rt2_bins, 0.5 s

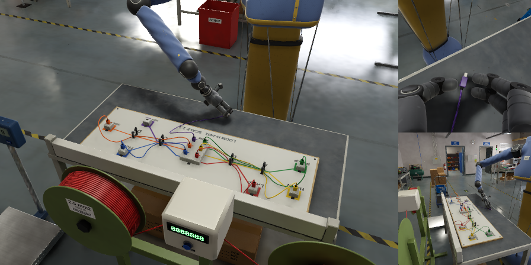R 430 -267 32, -24 52 -82, 78 60 15, 26, tips 0 -25 158, 15 24 160, -15 24 160. Base. Camera 1975 -197 1184, -76 -10 -64, -13 99 0

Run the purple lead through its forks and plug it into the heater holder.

0 126 129 119 129 128 132 226 128 128 129 128 128 129 128 127 129 128 128 128
